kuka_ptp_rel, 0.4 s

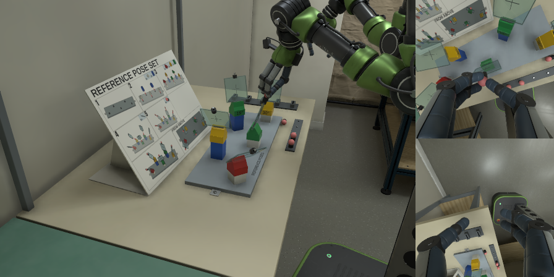R joints 41 -4 119 30 -90 142, 397 -412 181, -4 9 -99, -99 -10 3, 54, tips 0 -36 145, 12 35 146, -12 35 146. L joints -9 -21 137 29 -103 89, 354 153 195, 30 16 -94, -21 -95 -23, 4, tips 0 10 142, 12 -10 145, -12 -12 145. Torso joints 769. Base. Camera -48 1041 550, 51 -72 -47, -82 -57 0

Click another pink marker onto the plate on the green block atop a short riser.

R: PTP_REL {A1 -0.10, A2 0.05, A3 -0.05, A4 -0.07, A5 0.02, A6 0.08}
R: GRIP(54.6)
L: PTP_REL {A1 0.33, A2 0.09, A3 -1.35, A4 -0.03, A5 0.94, A6 -0.86}
L: GRIP(0.0)
